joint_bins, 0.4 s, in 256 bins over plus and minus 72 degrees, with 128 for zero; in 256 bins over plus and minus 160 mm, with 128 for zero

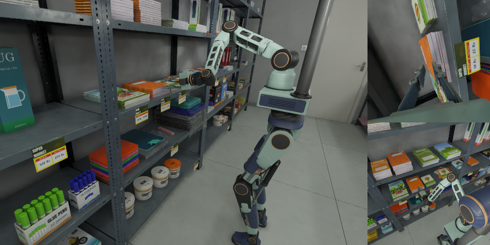R joints 14 66 53 122 20 -85 43, 631 209 1015, 97 2 -26, -26 0 -97, 24. Torso joints 422. Base. Camera -66 1200 1263, 45 -81 -38, -86 -51 5

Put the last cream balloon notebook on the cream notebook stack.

139 130 111 138 99 112 140 0 128 128 128 128
